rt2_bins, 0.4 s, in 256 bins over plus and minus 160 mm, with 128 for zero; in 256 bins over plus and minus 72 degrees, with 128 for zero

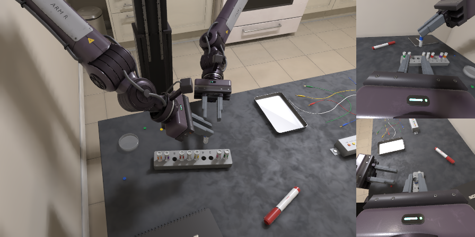R 572 14 142, 13 75 -64, 99 -17 0, 13. L 495 60 95, 92 -34 -20, -35 -94 0, 30. Camera 944 -159 642, -64 17 -75, 27 96 -1

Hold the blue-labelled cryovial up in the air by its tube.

0 81 156 134 128 128 142 237 128 128 128 128 128 128 185
